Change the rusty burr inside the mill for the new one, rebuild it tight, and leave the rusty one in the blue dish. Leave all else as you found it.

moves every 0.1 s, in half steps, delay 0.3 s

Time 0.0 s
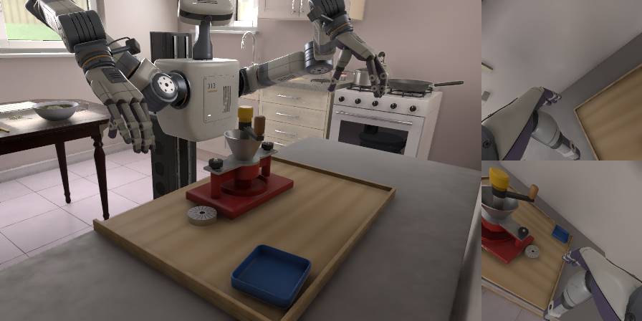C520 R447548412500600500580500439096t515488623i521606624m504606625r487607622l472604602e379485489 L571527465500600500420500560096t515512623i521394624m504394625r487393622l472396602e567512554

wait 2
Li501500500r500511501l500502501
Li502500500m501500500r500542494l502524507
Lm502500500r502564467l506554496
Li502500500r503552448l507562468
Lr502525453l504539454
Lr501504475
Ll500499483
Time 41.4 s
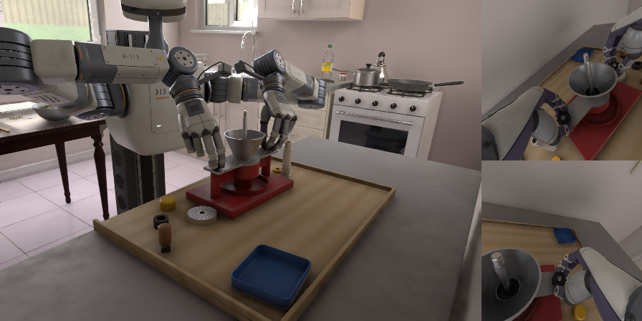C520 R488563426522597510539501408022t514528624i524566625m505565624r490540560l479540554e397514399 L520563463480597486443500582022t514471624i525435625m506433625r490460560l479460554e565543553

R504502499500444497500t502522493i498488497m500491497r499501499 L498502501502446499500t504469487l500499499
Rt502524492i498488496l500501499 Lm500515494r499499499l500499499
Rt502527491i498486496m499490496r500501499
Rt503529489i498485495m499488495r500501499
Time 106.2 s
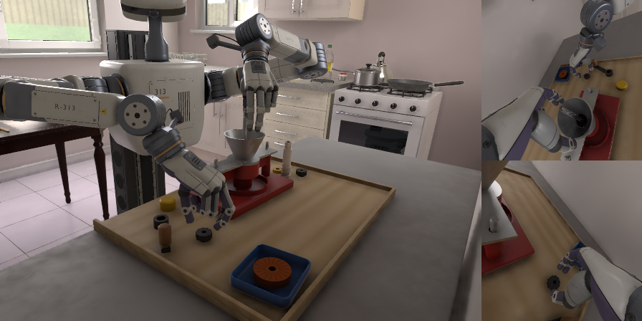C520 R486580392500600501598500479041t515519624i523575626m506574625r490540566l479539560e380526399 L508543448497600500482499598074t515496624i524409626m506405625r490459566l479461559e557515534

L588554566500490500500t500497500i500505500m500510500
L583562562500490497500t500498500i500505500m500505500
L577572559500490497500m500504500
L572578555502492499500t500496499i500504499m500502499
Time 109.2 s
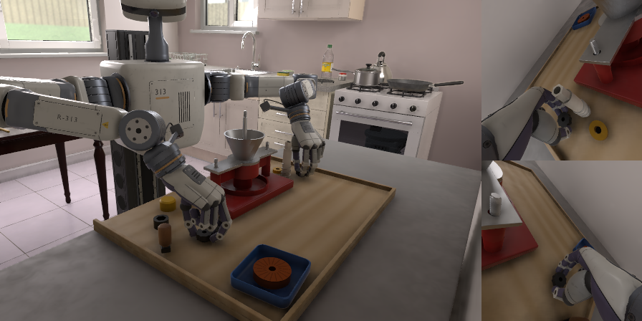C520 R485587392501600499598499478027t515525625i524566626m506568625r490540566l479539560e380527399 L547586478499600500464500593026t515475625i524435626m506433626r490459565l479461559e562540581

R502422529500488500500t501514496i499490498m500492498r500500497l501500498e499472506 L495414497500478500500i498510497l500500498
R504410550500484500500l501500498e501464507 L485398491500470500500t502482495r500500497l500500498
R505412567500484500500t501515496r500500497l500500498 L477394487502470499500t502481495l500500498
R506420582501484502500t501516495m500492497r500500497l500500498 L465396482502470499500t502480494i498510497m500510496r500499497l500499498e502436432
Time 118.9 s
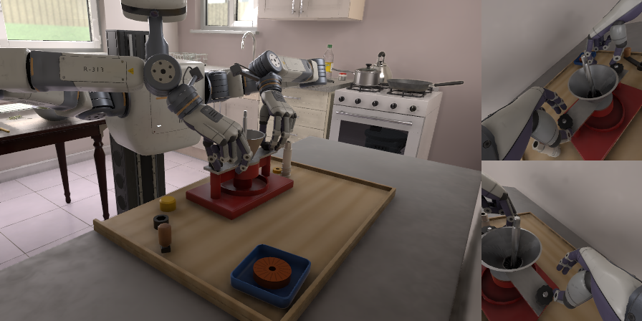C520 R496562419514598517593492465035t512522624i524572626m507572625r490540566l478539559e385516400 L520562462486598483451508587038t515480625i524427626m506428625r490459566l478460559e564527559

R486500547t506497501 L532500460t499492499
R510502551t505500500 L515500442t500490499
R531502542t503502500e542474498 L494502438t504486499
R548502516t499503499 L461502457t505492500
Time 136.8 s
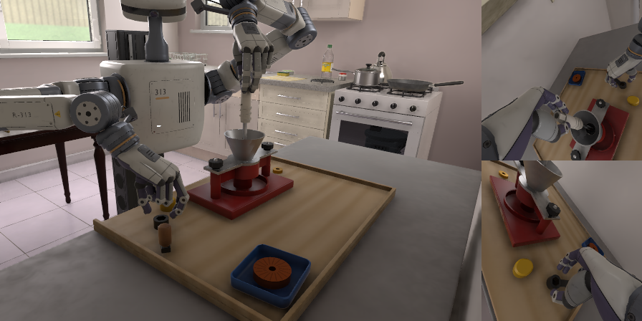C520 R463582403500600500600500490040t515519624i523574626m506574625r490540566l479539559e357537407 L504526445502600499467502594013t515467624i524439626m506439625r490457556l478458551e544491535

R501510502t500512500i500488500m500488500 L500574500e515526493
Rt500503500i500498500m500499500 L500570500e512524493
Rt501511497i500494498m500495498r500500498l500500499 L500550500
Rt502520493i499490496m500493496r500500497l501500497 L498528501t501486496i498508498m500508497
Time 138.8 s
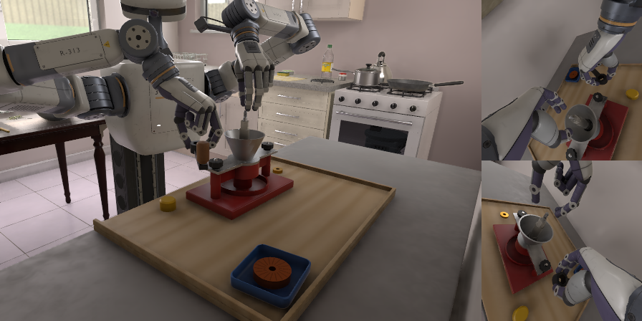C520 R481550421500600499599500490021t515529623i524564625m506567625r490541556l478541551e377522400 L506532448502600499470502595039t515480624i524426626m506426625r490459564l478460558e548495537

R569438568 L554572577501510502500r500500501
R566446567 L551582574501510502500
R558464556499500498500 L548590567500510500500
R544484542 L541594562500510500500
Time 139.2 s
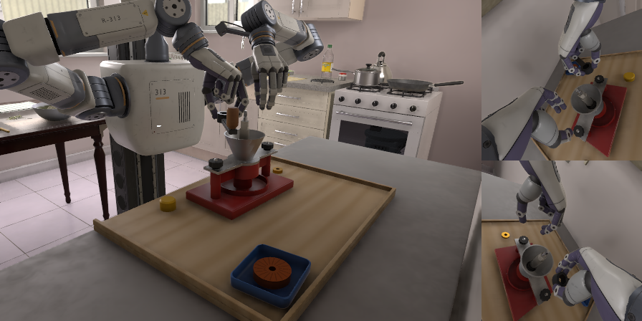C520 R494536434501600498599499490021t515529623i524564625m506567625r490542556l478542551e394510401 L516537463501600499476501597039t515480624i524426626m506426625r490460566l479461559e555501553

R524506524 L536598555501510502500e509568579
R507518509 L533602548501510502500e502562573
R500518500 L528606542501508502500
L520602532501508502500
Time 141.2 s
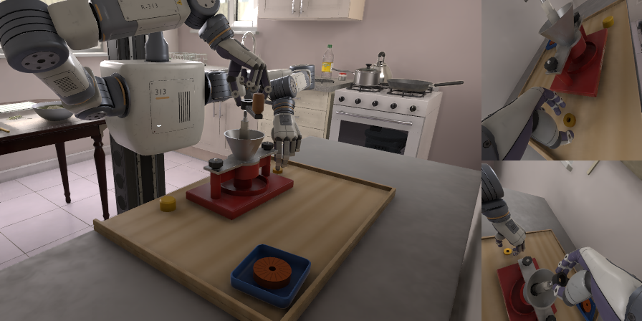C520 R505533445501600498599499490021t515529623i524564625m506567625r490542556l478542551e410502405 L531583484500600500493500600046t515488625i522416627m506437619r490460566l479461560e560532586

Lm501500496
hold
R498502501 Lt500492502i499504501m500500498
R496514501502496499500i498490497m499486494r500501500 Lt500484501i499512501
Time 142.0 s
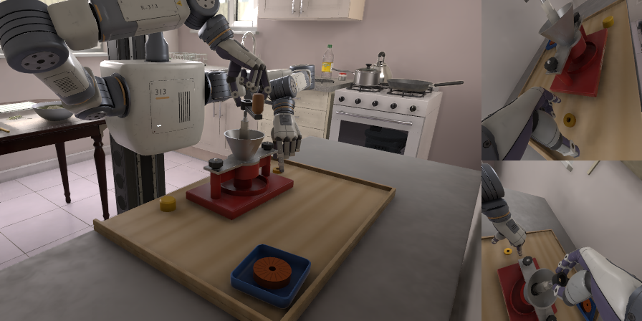C520 R504534445501600498600498491021t515529623i524564625m506567625r490542556l478542551e410502405 L531583484500600500493500600060t515505625i515403626m506456574r490460566l479461560e560532586

R501512502 Lt501491486i501510483
R499504506502500499500 Lt501493491i502509489
R498502507 L499502498i501503495
R499502506 Lt500496499i500503499
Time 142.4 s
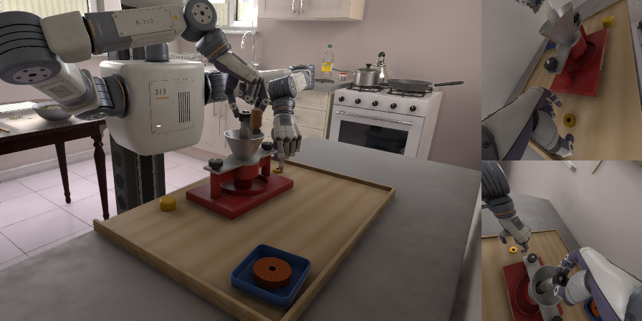C520 R504540445501600504600499494021t515530623i523564625m505567625r490543556l478542551e408507402 L531583484500600500493500600037t516489616i515417619m506456574r490460566l479461560e560533586

R504502505 Lt500496499i500503499m500500499r500500499l500500499
R502502503 Lt500499500i500502500m500500499r499500500l501500500
R498500501 L501500502t500496499i501505499r500500499l500499499
R494500499 L501502502t500501500i500499500m500500501r500500501l501500500
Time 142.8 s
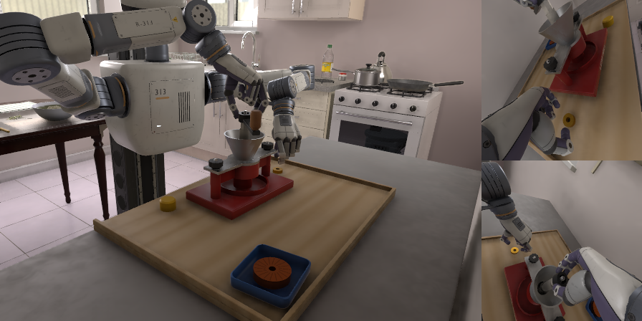C520 R503541446502600505600498494021t515530623i523564625m505567625r490543556l478542551e408507402 L531583484500600500493500600027t516482607i516424608m506456574r490460566l479461560e560533586

R494498499 Li500499500m500500501
R496498501497500500500 Lt500502500l500500501
R500500503
R501502504492500499500 L500502500
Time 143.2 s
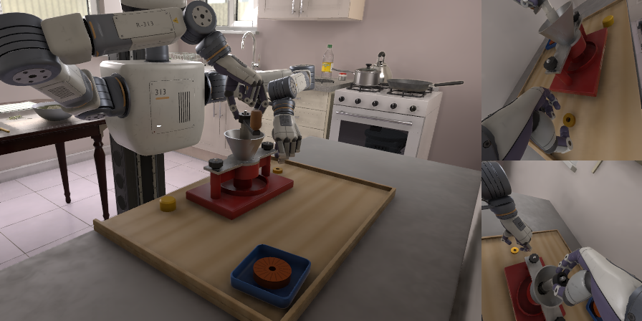C520 R503541446502600505600498494021t515530623i523564625m505567625r490543556l478542551e408508402 L531583484500600500493500600021t516479606i517428607m506456574r490460566l479461559e560533586

R500502503490500497500 L502504499
R501504502488500497500 L502506499r500500499
R500504500490500497500t500522492m501485493 L500508500
R500504500493500498500 L500506500
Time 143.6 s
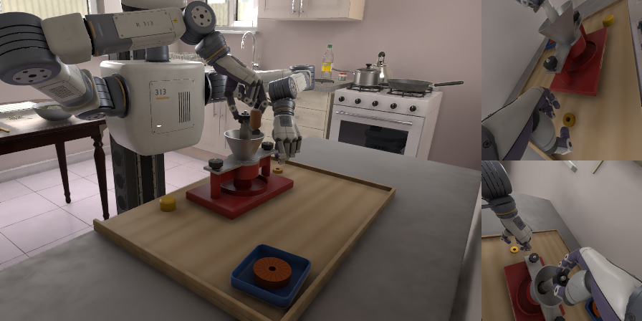C520 R503541446502600502600498494021t515530623i523564625m505567625r490543556l478542551e408507402 L531584484500600500493500600024t516480606i517426607m506456574r490460567l478461560e560533586

hold
hold
hold
hold
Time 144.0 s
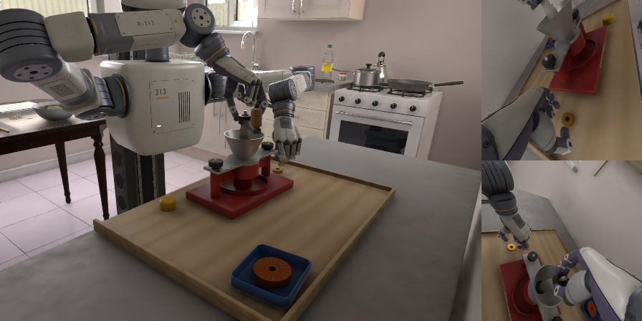C520 R503542446504600496600496495021t515530623i524564625m506567625r490543556l478542551e408506403 L531585484500600500493500600024t516480606i517426607m506456574r490460566l478461560e560533586

R500506500 L500510500500500497500
R500512500t501521493i499492497m499486494 L499520498
R500516500t501520494i499492498 L499526498
R500516500t501515496i499494499m500490496 L500526500
Rt500505499i499498500m501496499 L500522500e502504499
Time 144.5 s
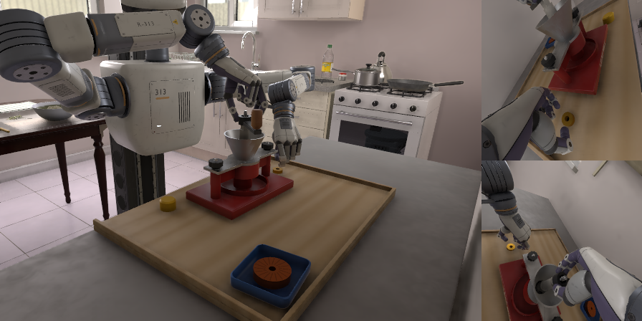C520 R503543446504600496600495495021t515530623i524564625m506567625r490543556l478542551e408506403 L531586484501600500492500600024t516480606i517426607m506456574r490460566l478461560e560534586

R500502500t500499500i500501500m501501500 L500516500t501495500i501506500e500498497
Rt500497500i500504500m500503500 L500508500t501489500i501512500
Rt500496500i500505500m500505500 L500506500
R502496499t500492500i500509500m500507500r500500503l500498504 Lt500492500i500505500
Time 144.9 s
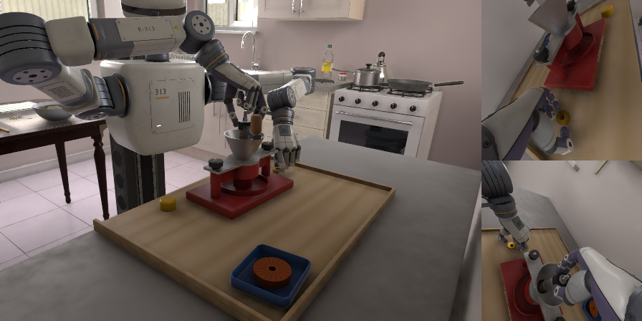C520 R503545446504600496600495495022t514528624i524564625m506568625r490543556l478542551e408507402 L531591484501600500493500600024t516480606i517426607m506456574r490460566l478461560e561535585

R500490500r500499504l500499503 Lt500503499i501502499
R500478500m500501500r500498507l501498506 Lt500498498i501507497m500500497r500500498l501500498
R499466498t501495500i500504500m500502500r500499504 L500498500t501494496i502511494r500500497l501500497
R492446496500498500500r500501503l500500503e490478510 L500486500t501490496i502510495m500500497
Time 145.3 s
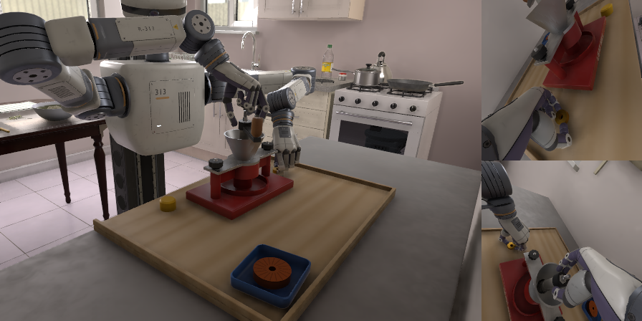C520 R503545446504600496600495495035t514523624i524571625m506574625r490543557l478541552e408507402 L531592484501600500493500600013t517473607i517434608m506456574r490460566l478461560e561535585

R481434489501496502500r500500502l500500502e479476509 L500466500t501488495i502513495m500500497r500500497l501500497
R460448478501496502500r500500502 L496436495500496500500t501488495m500500497r500500497
R438480467501496502500 L492410486500492500500m500500497l501500498
R424520458501494502500r500499501l501500501 L483396472500490500500m500500497r500500497l500500498
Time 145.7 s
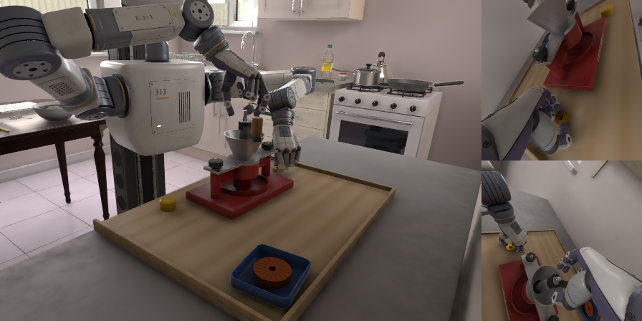C520 R503537445504600496600495495044t515517624i524576625m506577625r490542563l478540557e408505403 L531590484501600500492500600013t517474607i518435607m506456571r490460563l479461557e561535585

R420546454501494502500r500499501 L475392461500488500500
R421566455502496503500 L466396451500488500500m500500497r500499497l500500498e501432428
R425574460502496503500r500500501l500500501 L461400444500488500500e495426417
R430580463501496502500r500500501 L457408437500490500500m500500497l500499498e490428411
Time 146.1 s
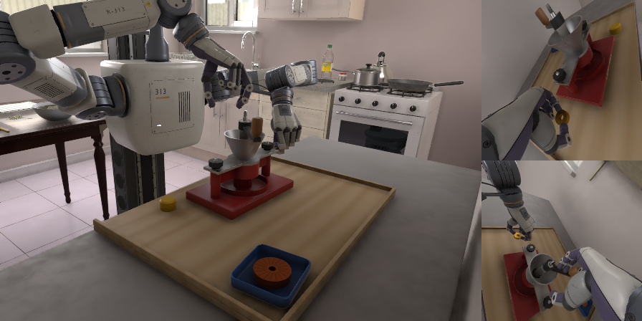C520 R491534439504600497600496499045t515517624i524577625m506577625r490541565l479539559e396507402 L529573481501600500487501599013t517473607i517435608m506456567r490460560l479461554e561528582

R433584464500494503500 L454412432500490500500e483430404
R439588464 L452418426500490500500i503514493m500499498r499499499e475432400
R444590468501496502500 L449424423500488500500e466432402
R450594473502496503500 L447432420500488500500l500499499e457438401
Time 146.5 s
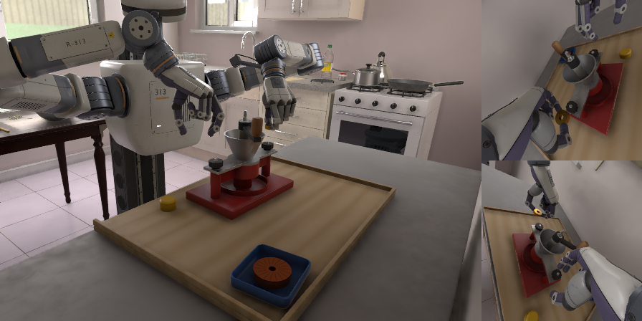C520 R476549431503600498600498502045t515516624i524577625m506577625r490540566l479539560e378520400 L521553469501600500480500598012t517473607i517435608m506456564r490459558l479460552e561515567

R457592478502494503500 L445440421500490500500r500499499e453444405
R469580484 L453460430500490500500e457458420
R483560491500496500500 L465484446500490500500
R495538497 L481508469
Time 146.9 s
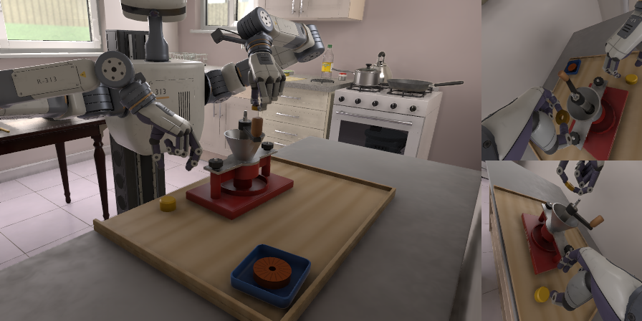C520 R465567425501600499600499505045t515516624i524577625m506577625r490540566l478539560e363531404 L511539454501600500472500596013t517473607i519436608m506455563r490458557l478459551e555502547

R500520500 L494520489
L500518500
R501502502501500502500 L501508502
R500500500
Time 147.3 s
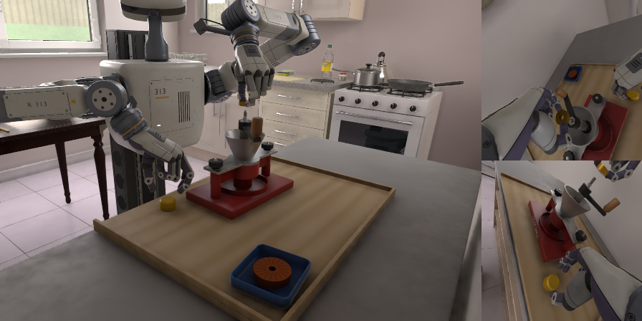C520 R462578423501600499600499507045t515516624i524577625m506577625r490540566l478539560e357536407 L505536444501600501467500594013t517473607i519435608m506455563r490458556l478459551e548496534

hold
hold
hold
L501502502t502488494r500499499l500499500
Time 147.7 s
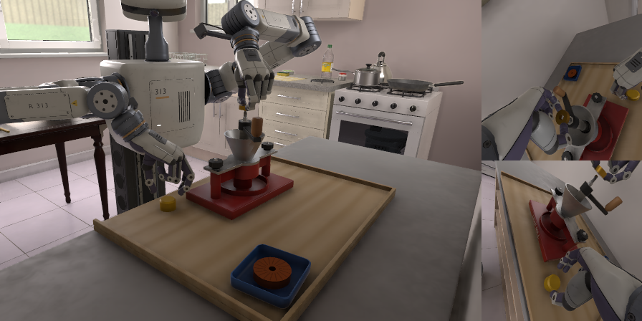C520 R462579423500600500600500507045t515516624i524577625m506577625r490540566l478539560e357536407 L505538445501600500467500594013t517473607i519435608m506455563r490458556l478459551e548497533

L501504502498500501500
L501506502
L501508502
L500508500
L500508500
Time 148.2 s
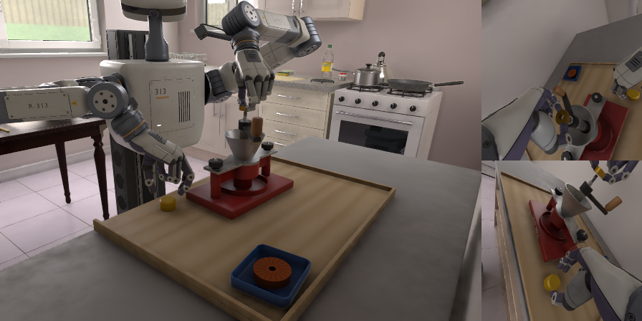C520 R462579423500600500600500507045t515516624i524577625m506577625r490540566l479539560e357536407 L505539445500600500467500595013t517473607i519435608m506455563r490457556l478458551e548497534

L500506500
hold
hold
hold
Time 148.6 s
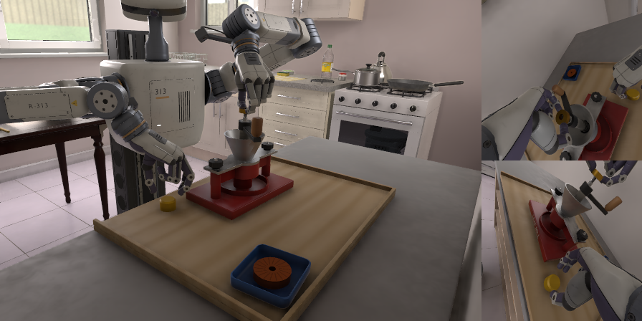C520 R462579423500600500600500507045t515516624i524577625m506577625r490540566l478539560e357536407 L505540445500600500467500594013t517473607i519435608m506455563r490457556l478458551e549498534

hold
R500510500 L500512500
R502520499 L498522501
R500532497 L500526500
R500534497 L499518498t502491496i501510495
R500528500 Lt501497499i500504499
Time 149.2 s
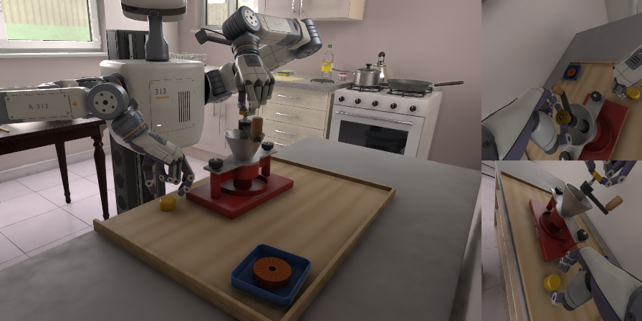C520 R462580423500600500600500507045t515516624i524577625m506577625r490540566l479539560e357536407 L505542445500600500467500594013t517473607i519435608m506455563r490457556l478458551e549498534

R498518501t500505500i500494500m500494500 Lt500501500i500499500
R500510500t500511500i500488500m500488500 L500500500t499504500i500497500
R500506500t500511500 Lt499506501i500495500
Rt500505500i499499500m500499500r500500499 L500496500t498510501i499490499m500501505r500502504l501502503
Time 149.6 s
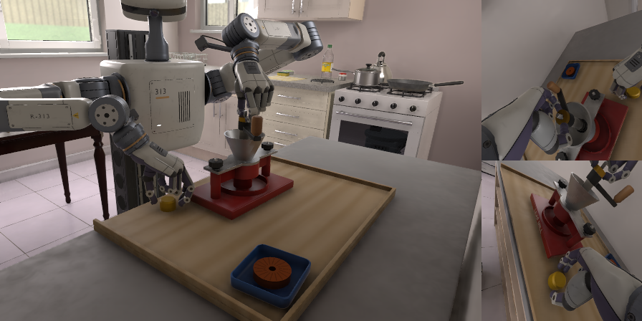C520 R462586423500600500600500507045t515517624i524576625m506577625r490540566l478539560e357538407 L505545445500600500467500594013t518473607i518435609m506455563r490457556l478458551e550500533

Rt501511498i499497499m500498498r500500497l500500498 L500490500t499505499i498493499m500502507l500501503
Rt502520494i499493497m500493496l501500497 L500468500t500501498m500502508r500502507l500501504
R500498500t502520494i499490497m500491496r500500497 L502454503m500500506l500501502e489478512
R500486500t501521494i499488497m500489497r500500497l501501497 L513464520500504500500m500499504l501502504
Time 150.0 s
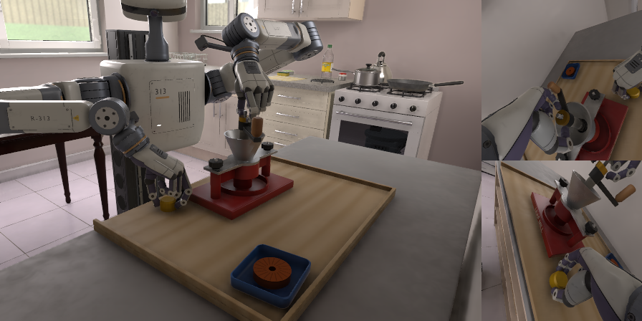C520 R462587423500600500600500507031t515523624i524569626m506569625r490540566l478539560e357538407 L505544445500600500467500594025t516481608i518427608m506456565r490458557l478459552e550500533

R501466502500498500500t501520494r500500497 L528492542500508500500m500499503r500500502
R511438504500496500500r500500497l500500498 L544524565500510500500r500500502l501501503
R522416511500494500500t501517496i498491498m499491498r500500497l500500498e526468487 L552548579500510500500r500500502
R538400519500492500500t501513497i498492498m499493498l500500498 L556562583500510500500r500500502l500500502
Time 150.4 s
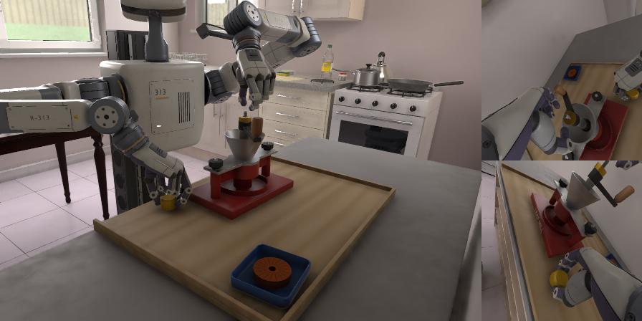C520 R462585423500600500600500507027t516526624i524568625m507569624r490540562l479540556e357538407 L506538447500600500469500595025t517481606i516425608m506457573r490459563l478461557e549497536

R550398527500492500500r500501497l500501498 L553568580500510500500
R560402531500492500500t501514496l500501498 L550574575500512500500
R565408533500492500500 L547580572500512500500e517564599
R569412535500492500500 L545586566500510500500
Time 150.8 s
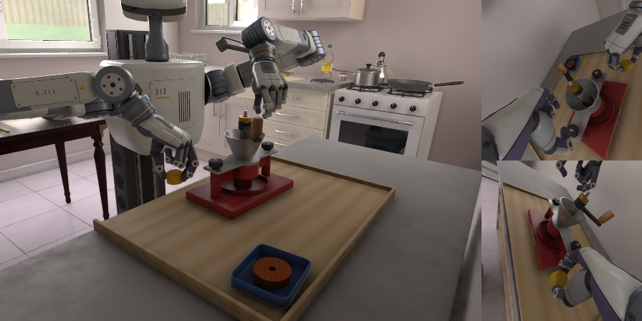C520 R467568425500600500599500512028t515525624i524568625m506568625r490540559l479540553e362533405 L516547462500600499475501597025t517481606i516425608m506456574r490460566l479461559e557506552

R571414538500494500500r500501499l500501499e592438491 L538590561501510502500
R575418540500494500500e594434499 L534598552501510502500
R578422540500492500500 L529600543500512500500
R579428542502492499500 L519600531502512499500
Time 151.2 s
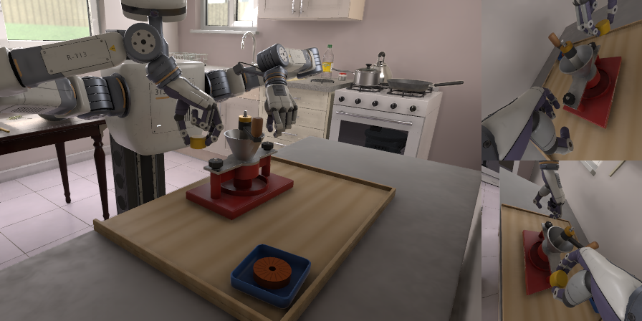C520 R480550432500600499599500517028t515525624i523568625m506568625r490541557l478541552e379523400 L525563476500600499483501598025t517481606i516425608m506456574r490460566l478461560e561519571

R579434542502492499500 L512590518502510499500
R569454535500492500500 L503572508500506500500
R552476527500494500500 L502548503
R530502515 L500530500
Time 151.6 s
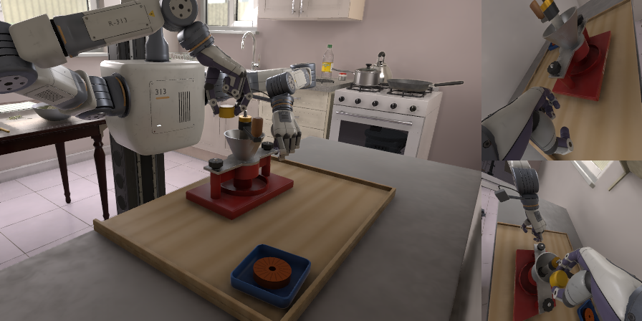C520 R495535440500600500598500522028t515525624i523568625m506568625r490542556l478542551e398511400 L530583484500600500491500600025t517481606i516425608m506456574r490460566l478461560e561531584

R512516506e506500501 L499516498
R500518500 L499508498
hold
Li500500501
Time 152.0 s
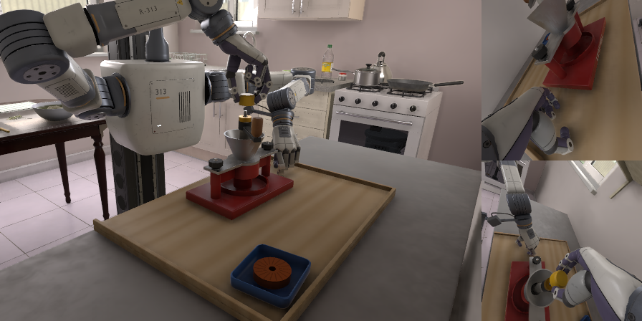C520 R504531445500600500597500525028t515525624i523568625m506568625r490542556l478542551e411507403 L531592484500600499492501600025t517481606i516426607m506456574r490460566l478461560e561536586

R502500499500498500500
Lt500500501
hold
R500500500
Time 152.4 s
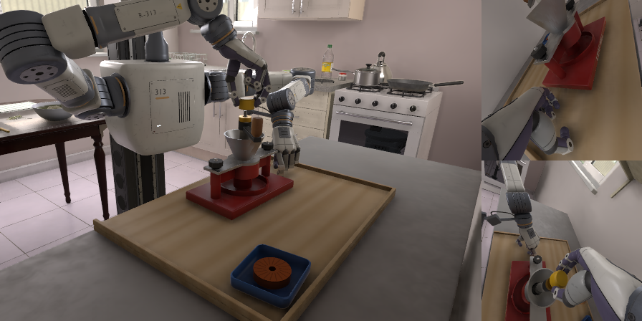C520 R504533445500600500597500525028t515525624i523568625m506568625r490542556l478542551e410507403 L531592484500600499492501600024t517481606i516426607m506456574r490460566l478461560e561536586

Li500500501
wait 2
R499502498t500514497r499501500
R498504497 Li500499501
R498506497
R498506497 Li500499502
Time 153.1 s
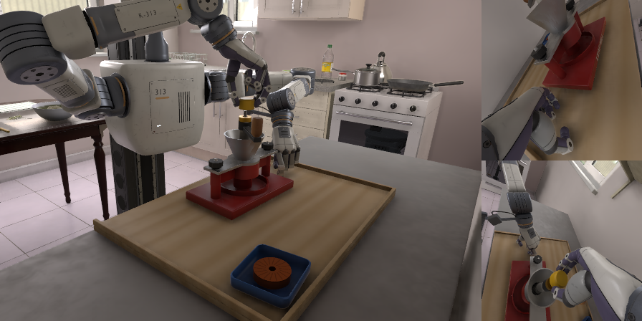C520 R504533445500600500597500526028t515525624i523568625m506568625r490542556l478542551e410507403 L531592484500600499492501600024t516480606i516426607m506456574r490460566l478461560e561536586

R499508498
R502508499
R502510499
R502508499
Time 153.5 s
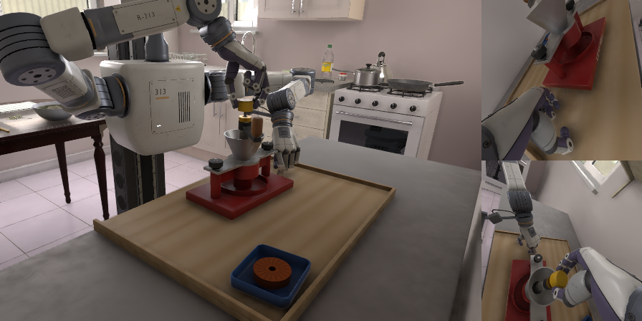C520 R504534445500600500597500526028t515525624i523568625m506568625r490543556l478542551e409508402 L531592484500600499492501600024t516480606i516426607m506456574r490460566l478461560e561536586

R500506500
hold
hold
hold
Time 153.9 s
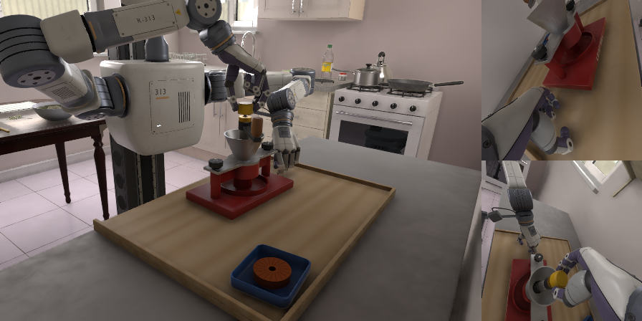C520 R504535445500600500597500526028t515525624i523568625m506568625r490543556l478542551e409508402 L531592484500600499492501600024t517480607i517426608m506456574r490460566l478461560e561536586

Li499498501
Lt499500499
Lt500500499
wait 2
R502502499 Lt500500501
R502506499
R500508500t501515496i500493499m500494498
R500508500500508500500
R500504500500544500500
R500502500500582500500t501515496i499492498m500492497
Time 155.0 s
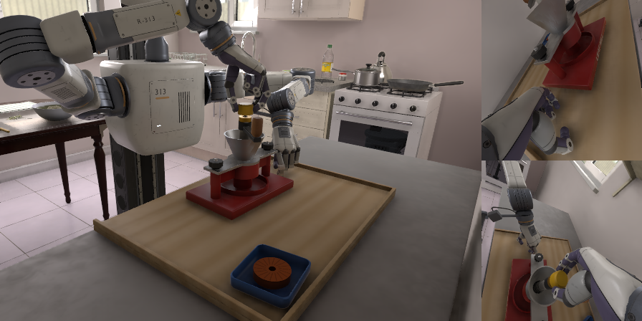C520 R504536445500600500597500526028t515525624i523568625m506568625r490543556l478542551e409509402 L531592484500600499492501600024t516480606i516426607m506456574r490460566l478461560e561536586

R500502500500606500500i498492498e506418543
R502502499500606500500t501512497i499493498m500494498
R502502499500578500500t500504499i500498499m500498499
R502502499499542498500t500499500i500501500m500501500
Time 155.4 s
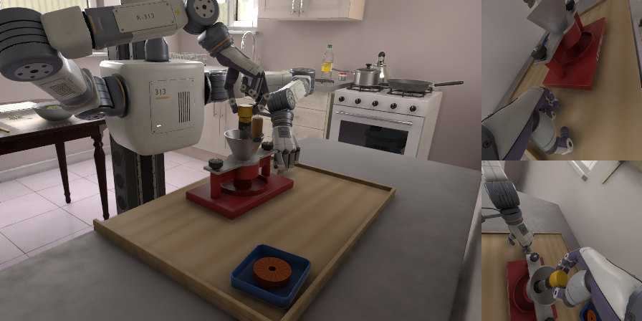C520 R504537445500600500600500499028t515526624i525568625m506569625r490543556l478542551e408504404 L531592484500600499492501600024t516480606i516426607m506456574r490460566l478461560e561536586

R500502497500506500500t500497500i500504500m500503500 Lt500501500
R500500497500482500500t500496500i500505500m500505500
R503498498500470500500
R509496498500470500500t500498500i500503500r500499502l500499501
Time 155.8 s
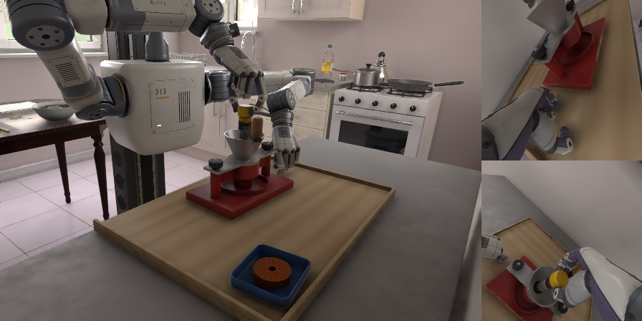C520 R504537445500600500585500448030t514525624i525569625m506570625r490543556l478542551e412492411 L531592484500600499492501600024t516480606i516425607m506456574r490460566l478461560e561536586

R510494500500470500500t501498500l501498503
R512494503500474500500i499501500r500498506l500499503 Li499498502
R521496514500482500500e514500502
R534498524t501501500r500499504l500500502
